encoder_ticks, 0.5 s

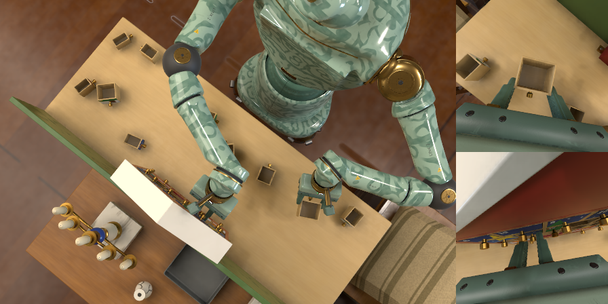R joints 109 -3 -94 63 94 -91 97, 656 60 223, 56 0 -83, 0 -100 0, 18. L joints 68 63 -65 137 91 -122 135, 443 291 112, 40 20 -89, 45 -89 0, 59. Torso joints 254. Base. Camera 569 84 1335, -8 -6 -100, -62 79 0
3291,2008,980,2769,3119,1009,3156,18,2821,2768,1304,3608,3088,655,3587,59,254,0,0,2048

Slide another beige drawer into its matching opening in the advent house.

3324,2191,946,3131,3113,1002,3279,52,2929,2600,1253,3534,3189,544,3672,49,254,0,0,2048
